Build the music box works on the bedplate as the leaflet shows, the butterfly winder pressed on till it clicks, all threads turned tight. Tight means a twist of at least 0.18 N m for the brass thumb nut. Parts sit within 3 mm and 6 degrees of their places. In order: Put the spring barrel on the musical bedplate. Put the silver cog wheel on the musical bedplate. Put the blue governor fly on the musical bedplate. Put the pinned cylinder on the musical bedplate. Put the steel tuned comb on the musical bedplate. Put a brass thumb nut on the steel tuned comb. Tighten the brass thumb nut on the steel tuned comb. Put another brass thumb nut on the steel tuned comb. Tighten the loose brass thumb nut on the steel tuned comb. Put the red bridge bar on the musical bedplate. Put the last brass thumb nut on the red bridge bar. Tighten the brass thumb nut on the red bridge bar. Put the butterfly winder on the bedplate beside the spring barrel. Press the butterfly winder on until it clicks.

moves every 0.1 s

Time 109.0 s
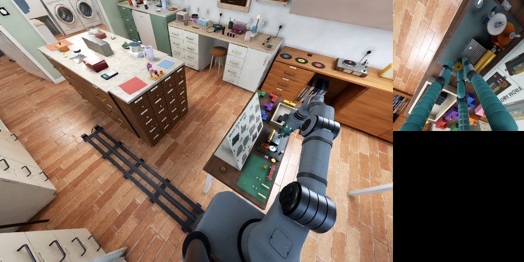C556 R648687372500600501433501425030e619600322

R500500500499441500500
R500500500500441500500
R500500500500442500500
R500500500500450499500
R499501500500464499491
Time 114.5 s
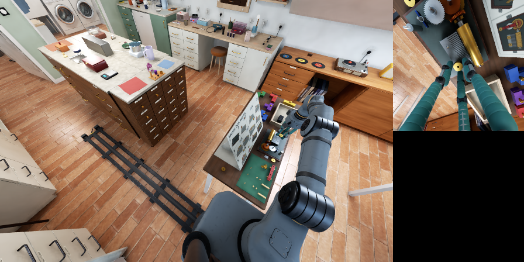C556 R648687372500600501404500526030e619600322

R500500500500441499500
R500500499499440500500
R500500499499441500500
R499500500500441500500
R500500500500441500500
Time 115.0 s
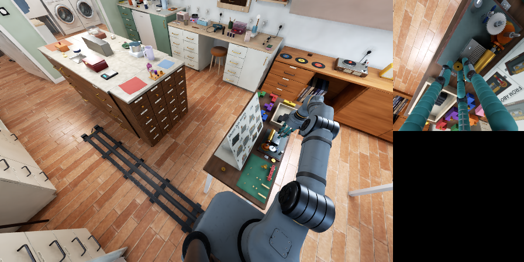C556 R648687372500600501433501426030e619600322

R501500500500441500500
R500500500500441499500
R500500500500443499500
R500500500500450500500
R500500500499464500491
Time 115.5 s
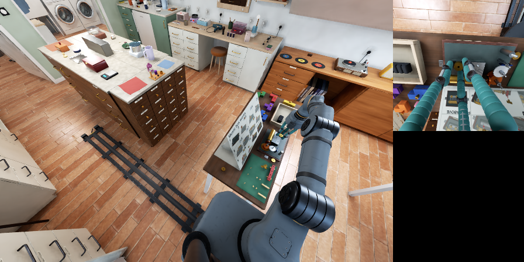C556 R648687372500600501525501403029e619600322

R499500500500493500500e501503499
R499500500500522500500
R500500500500543500500
R500500500500554500500
R500500500500558500495
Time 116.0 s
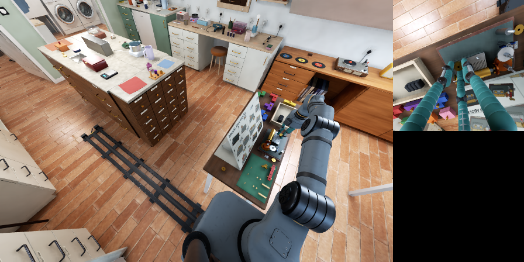C556 R648686372501600500467500406024e619600322

R500500500500559500500
R500500500501559500500e503502499
R500500500501559500500
R500500500501560501500
R500500500501559501500
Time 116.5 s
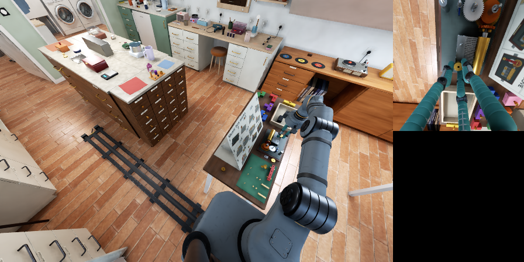C556 R648687372500600500401500487024e619601322

R500500500500559501500
R500500500500559500500
R500500500500560500500
R500500500500560500500
R500500500501559500500
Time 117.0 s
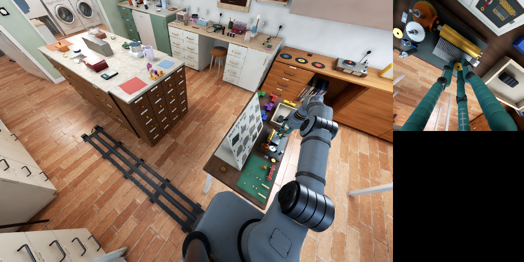C556 R648687372500600500443500582024e619601322

R500500500501559500500e502500498
R500500500500559500500
R500500500500559501500
R500500500501559500500
R500500500501559500500
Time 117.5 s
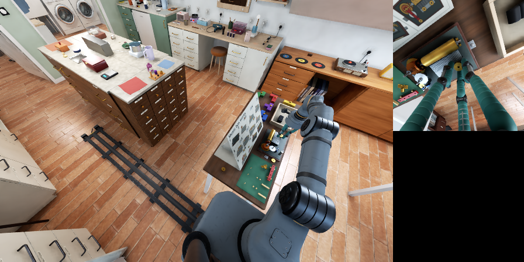C556 R648687372501600501547499588024e619600322

R500500500500559500500
R500500500500560501500e501503500
R500500500500559500500
R500500500500559500500
R500500500500559500500
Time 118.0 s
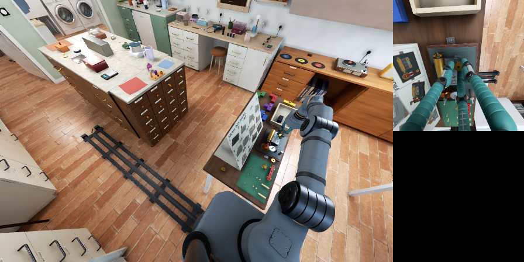C556 R648687372500600500600500499024e619601322

R500500500500557500500
R500500500500550500500
R500500500500538500500e500501499
R500500500500522500500
hold
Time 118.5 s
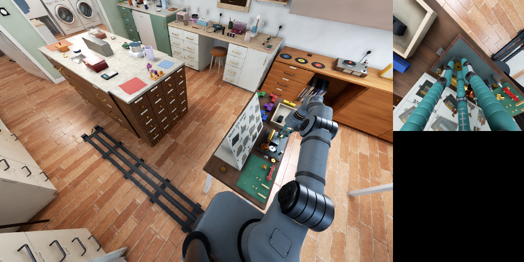C556 R648687372500600500576500435024e619601322

hold
hold
R500500500500485500510
R500500500500469500506
R500500500500455500500
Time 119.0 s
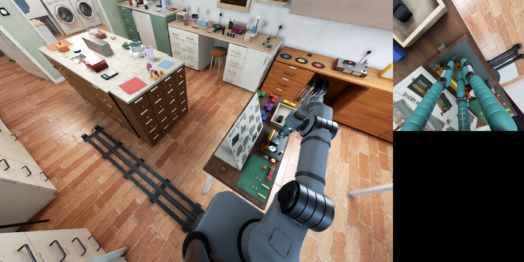C556 R648687372500600500592500461024e619601322

R500500500500446500500
R500500500500442500500
R500500500500441500500
R500500500500441500500
R500500500500441500500
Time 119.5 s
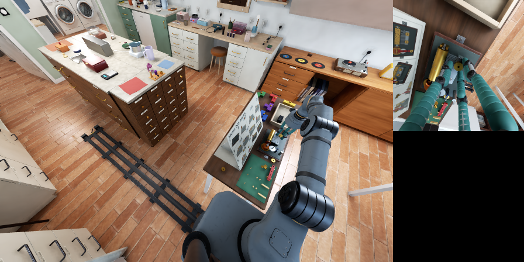C556 R648687372500600500578500563030e619600322

R500500500500440500500
R500500500500441500500
R500500500500441500500
R500500500500441500500e501503499
R500500500500440500500
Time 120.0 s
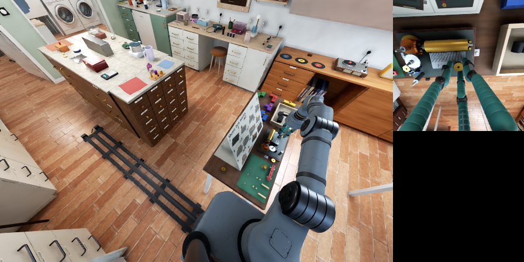C556 R648687372500600500479500598030e619601322

R500500500500440499500
R500500500500441499500
R499500500499441500500
R500500500499441500500
R500500500500441500500
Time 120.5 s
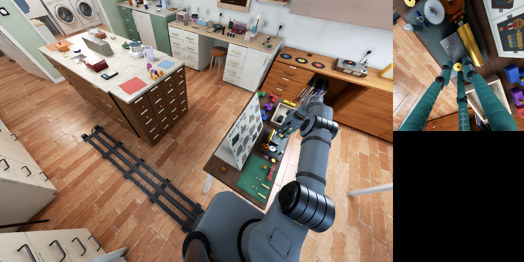C556 R648687372501600500403500526030e619601322

R500500500500441500500
R500500500500441500500
R500500500499441500500
R500500500499441500500
R499500500500441500500
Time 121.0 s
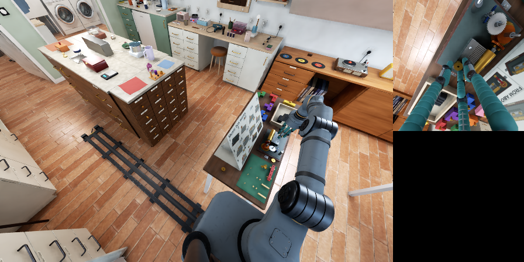C556 R648687372500600500433500426030e619601322

R500500499500441500500
R501500499500440499500
R500500500500442499500
R499500501500451500500
R500500500500464500491
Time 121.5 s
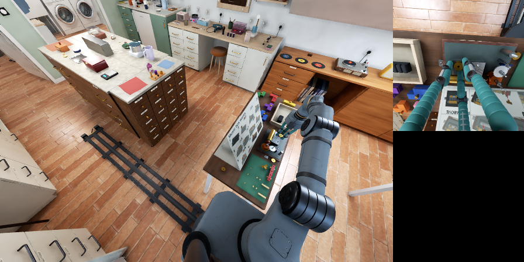C556 R648687372500600501526501403030e619600322

R500500500500493500500e502505500
R500500500500522500500
R500500500500543500500
R500500500500554500500
R500500500500559500500
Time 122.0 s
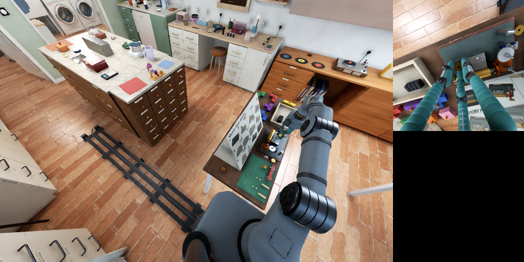C556 R648687372501600500468500405024e619601322

R500500500500559501495
R500500500501559501500
R500500500501559500500e502500498
R500500500500559500500
R500500500500559501500
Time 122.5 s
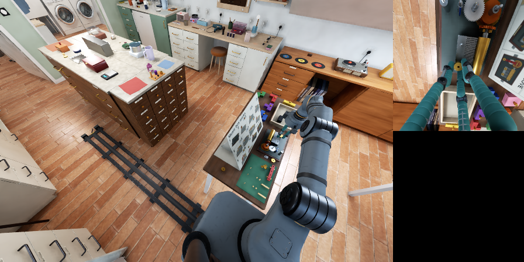C556 R648687372500600500401500485024e619601322

R500500500500560500500
R500500500500560500500
R500500500501559500500
R500500500501559500500e502501498
R500500500501559500500
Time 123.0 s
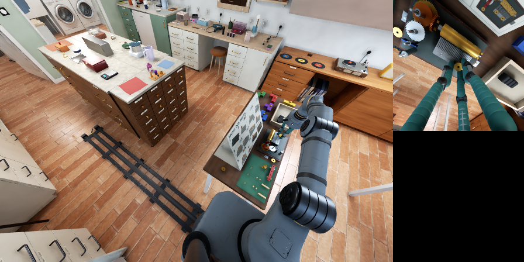C556 R648687372501600500442500581024e619601322

R500500500501559500500
R500500500501560501500
R500500500500560501500
R500500500500559500500
R500500500500558500500
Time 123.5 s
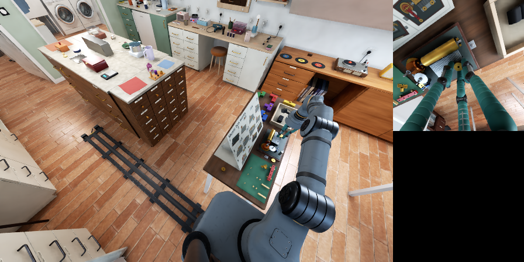C556 R648687372500600500546500589024e619601322

R500500500500559500500
R500500500500560500500e500501499
R500500500500560500500
R500500500501559500500
R500500500501559500500
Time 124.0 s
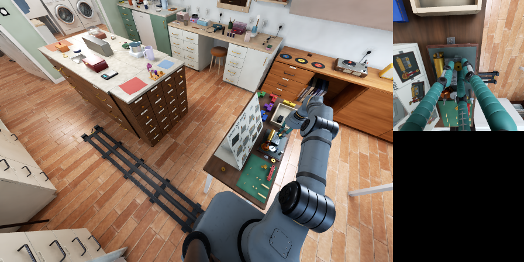C556 R648688372501600501600499499024e619601322

R500500500500557500500
R500500500500549501500e501504500
R500500500500539501500
R500500500500522500500
R500500500500508500500
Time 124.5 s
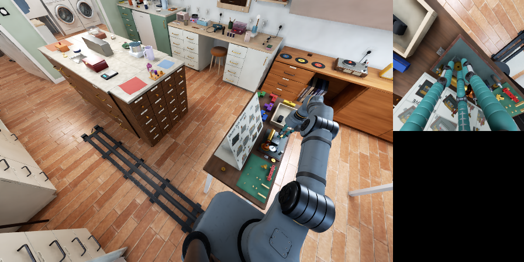C556 R648687372500600500577500436024e619600322

hold
hold
R500500500500486500510
R500500500500471500506
R500500500500458500500
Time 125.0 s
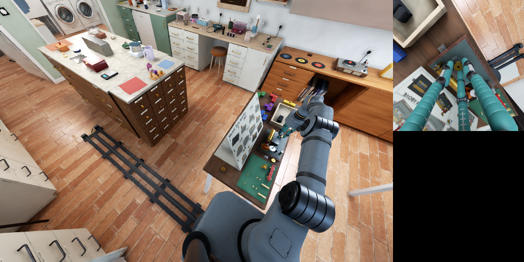C556 R648687372500600500592500460030e619600322

R500500500500450500500
R499500500500447500500
R500500500500446500500
R500500501500445499500
R500500500500446499500
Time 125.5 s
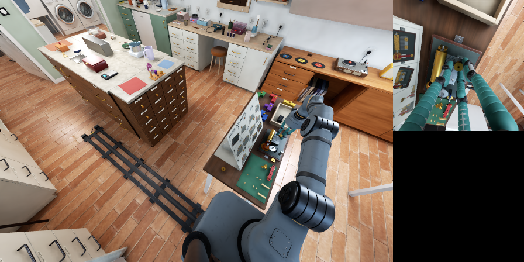C556 R648687372501600501584499555030e619600322

R500500500500445500500
R501500500500446500500
R500500500500446500500
R499500500500445500500
R500500500500445500500
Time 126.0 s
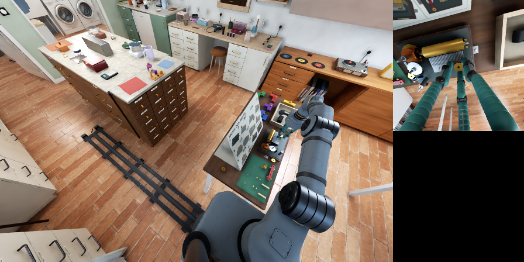C556 R648687372500600501498499600030e619600322

R500500500499446499500
R500500500499446499500
R499500500500445500500
R500500500500445500500
R501500499500445500500
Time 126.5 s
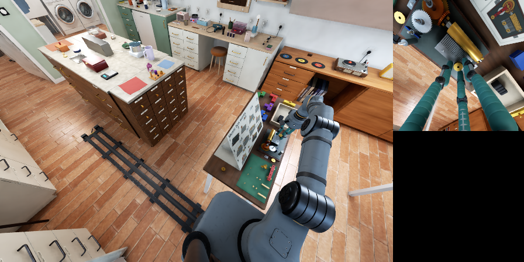C556 R648687372501600501414500551030e619600322

R500500500499446500500
R500500500499447500500
R499500500500454500500
R500500499500467500485
R501500500500494500500e501504499
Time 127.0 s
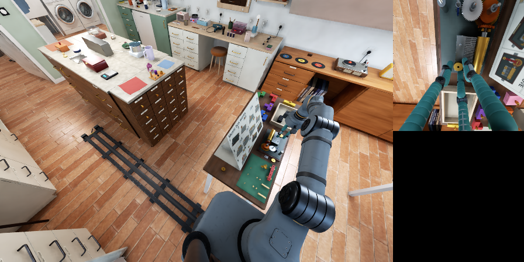C556 R648687372500600501403500476027e619600322

R500500500500521500500
R500501500500540500500
R500501500500551500500
R500501500500554500500
R500501500500555501500e500502499
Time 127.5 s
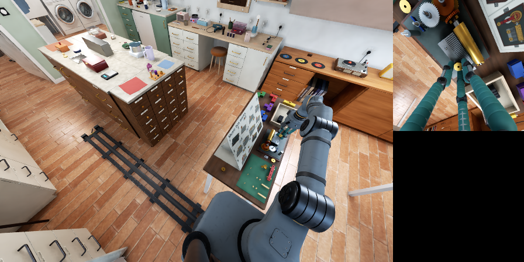C556 R648688372501600500416500554024e619601322

R500501500501555501500
R500501500501555500500
R500501500500556500500e500502498
R500501500500554500500
R500501500500546500500
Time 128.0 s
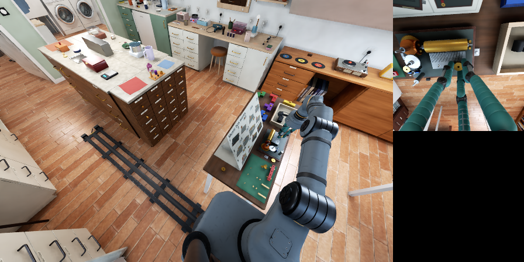C556 R648687372500600500500500600024e619601322

R500501500500538500500
R500501500500533500500
R500501500501531500500
R500501500501529500500
R500501500500529500500
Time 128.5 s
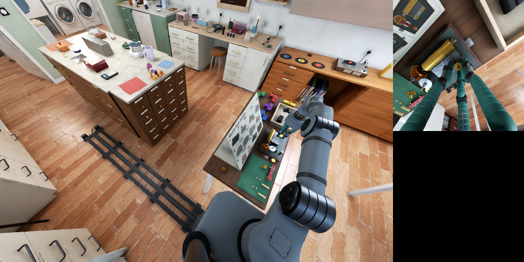C556 R648687372501600501556499583024e619600322

R500501500500530501500
R500501500500530501500
R500501500500530500500e501503500
R500501500500530500500
R500501500500530500500
